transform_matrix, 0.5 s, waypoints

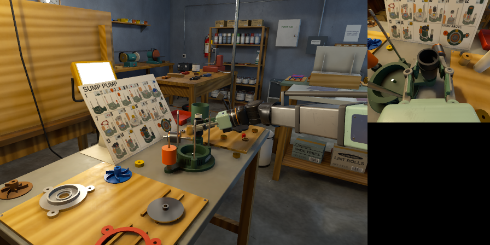R 779 -305 91, 90 26 -34, 28 -96 1, 40. Base. Camera 372 487 406, 49 -81 -32, -86 -52 2
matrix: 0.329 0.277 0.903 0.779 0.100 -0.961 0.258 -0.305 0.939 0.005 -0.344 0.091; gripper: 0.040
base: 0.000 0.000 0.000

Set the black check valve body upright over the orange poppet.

matrix: 0.330 0.277 0.902 0.780 0.099 -0.961 0.258 -0.305 0.939 0.004 -0.345 0.078; gripper: 0.026
